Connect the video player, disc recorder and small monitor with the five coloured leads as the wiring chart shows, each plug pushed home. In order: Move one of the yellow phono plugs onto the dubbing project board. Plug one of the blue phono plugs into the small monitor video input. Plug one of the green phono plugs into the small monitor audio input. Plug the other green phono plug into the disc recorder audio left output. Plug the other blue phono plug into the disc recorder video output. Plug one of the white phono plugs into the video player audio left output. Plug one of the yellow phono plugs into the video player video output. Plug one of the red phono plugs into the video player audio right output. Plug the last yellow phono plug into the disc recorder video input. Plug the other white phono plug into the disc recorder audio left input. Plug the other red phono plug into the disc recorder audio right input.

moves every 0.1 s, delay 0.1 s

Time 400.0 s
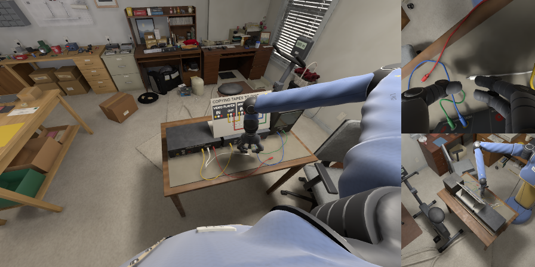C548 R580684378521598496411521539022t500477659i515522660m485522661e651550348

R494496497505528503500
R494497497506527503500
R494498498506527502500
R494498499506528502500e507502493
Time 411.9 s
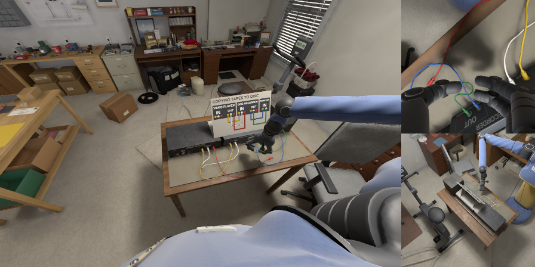C548 R591675374501599514415494552022t500477659i515522660m485522660e678550313

R540507490498527497500
R533512492498526497500
R524513493498520497500
R515510496498514498500
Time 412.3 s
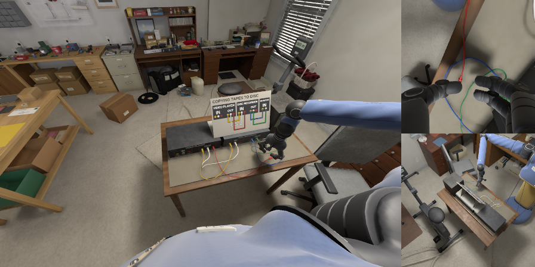C548 R609679370508599509443498582022t500477659i515522660m485522660e682552304

R507505497499508499500
R502501498500503499500
hold
R499498499
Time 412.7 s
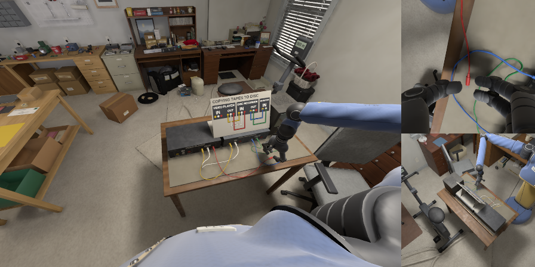C548 R614683369511599505455500589022t500477659i515522660m485522660e682552304

hold
hold
R500505499500501500500
R500512499
R500517500500502500500e498501507
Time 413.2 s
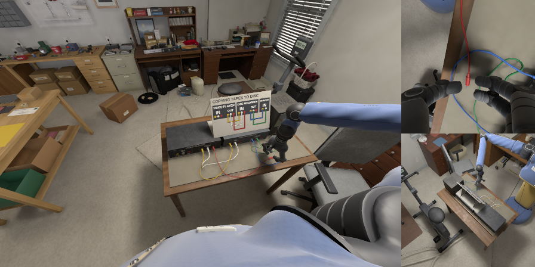C548 R614684369511599505456500590022t500477659i515522660m485522660e681552305

R501519500e497502507
R500516500501501500500e497503505
R499513498
R499508498
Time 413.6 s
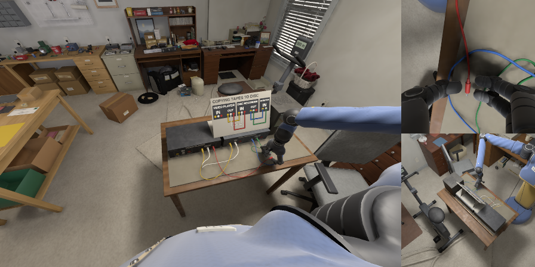C548 R614692369511599505458500591022t500477659i515522660m485522660e680553308

R500505499
hold
hold
R500498499t500504500i500498502m500496500
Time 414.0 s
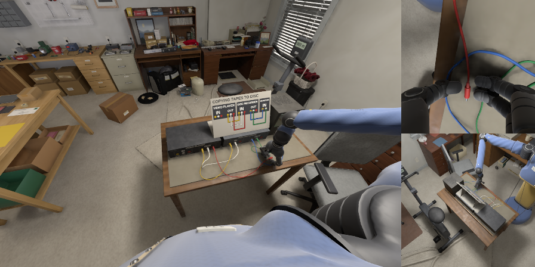C548 R614695369511599505458500591022t500477659i515521659m485522660e679554309

R500497499500501500500i500497502m500495500
R500497499t500504500i500496501m500495500
Rt500504500i500495501m500495500
Ri500495500m500495500
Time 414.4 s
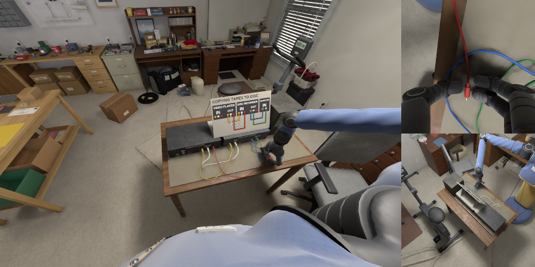C548 R614695369511599505459500591015t500481659i515519660m485517660e679554309

Rt500503500i500495500m500495500
Rt500504500i500495500m500495500
Rt500501500i500495500m500499500
Rt500499499i500495500
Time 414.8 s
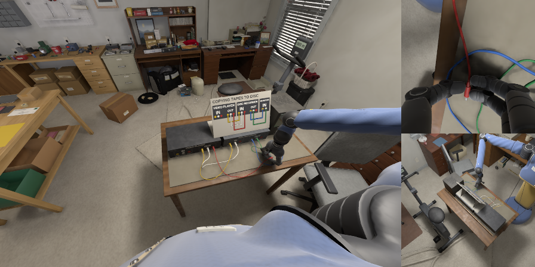C548 R614695369511599505459500591005t500485659i515513660m485512661e679554309

Rt500498499i500494499m500501499
Ri500494499
Ri500494500
Rt500502500i500500499m500499500
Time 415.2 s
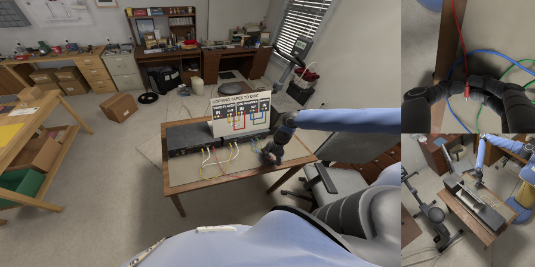C548 R614695369511599505459500591004t500483659i515507660m485512660e679554309

Rt500504499i500499499m500497499
hold
Rt500504499i500498499
R499497499m500497499
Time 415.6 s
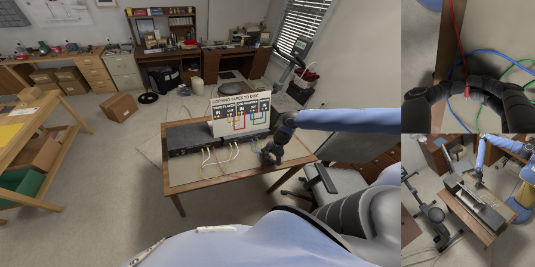C548 R614695369511599505459500591003t500484659i515507660m485512660e679554309

R500495499t500504498i500497498
R500490499500498500500
R499486499500495500500t500504498i500496498m500496498
R496481499501489501500t500505498
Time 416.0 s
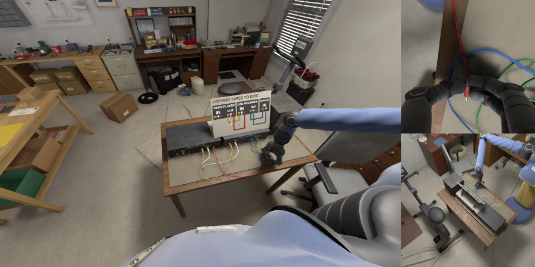C548 R614693369511599505457500590003t500485659i515507660m485512660e680554307

R492476499502481501500t500505497i500495497m500495497
R484474500502475501500t500506497
R474475502501472502500i500494497m500494497
R464480506501471503500t500507496
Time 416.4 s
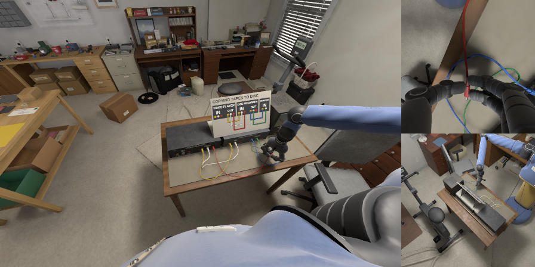C548 R610683370507599510435497576002t500485659i515507661m485512660e682552302

R458488507501472503500e493496517
R454494509501472503500e488496525
R453499511501471503500t500508495i500493496m500493496e486497529
R457504513501471503500
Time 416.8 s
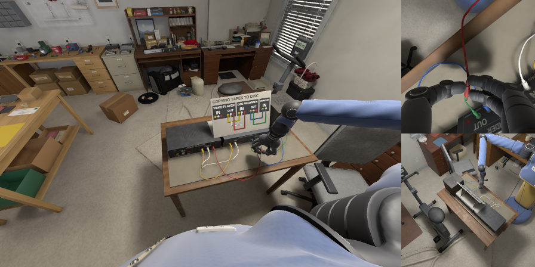C548 R593677373498599513409493540002t500485659i515507661m485512660e679550310

R464508514501471504500t500509495i500492496m500492496
R474513515500472504500
R483515516500474503500t500510494i500491495m500491496
R489512513500480503500
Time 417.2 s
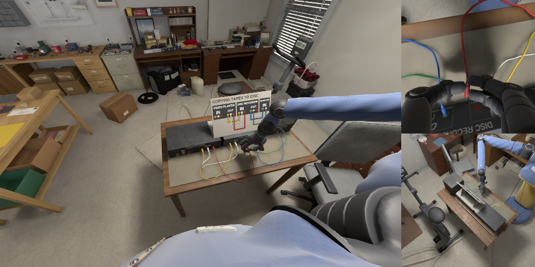C548 R576682380489599510401489496002t500485659i515507661m485512660e672551323

R493508508500487502500t500512493i500490494m500490495
R497503504500494501500
hold
Rt500513492i500489494m500489494
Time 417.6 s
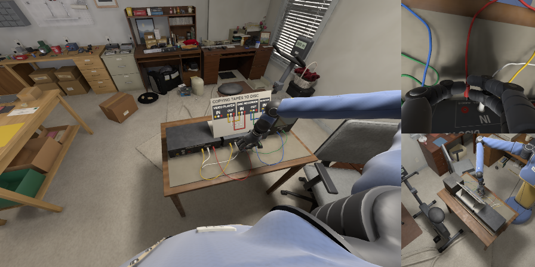C548 R573686384484599507404487474002t500485659i515507661m485512661e669552327

hold
Rt500514491i500488493m500488493
hold
hold
R498499504500503500500t500516490i500487492m500487493
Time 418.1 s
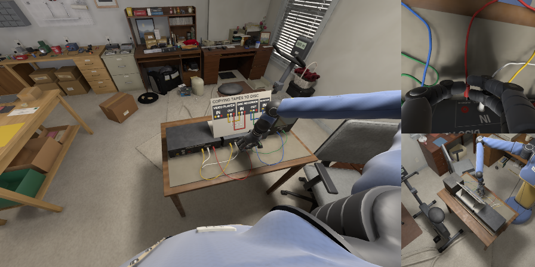C548 R573686384484598507404486474002t500485659i515506661m485511661e669552327

R496499508501506500500e496498506
R496499510501505500500
R497498510t500517489i500486491m500486492
R497498508
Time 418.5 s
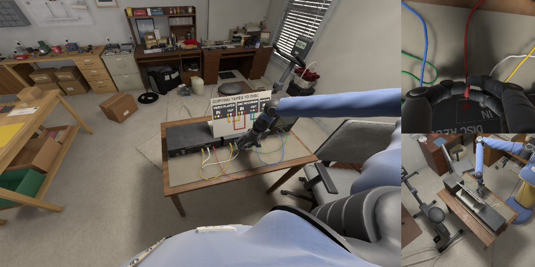C548 R572686388484598508403486480002t500485659i515506661m485512661e667551329

R498499506
R498499505
R498498504
R499498502
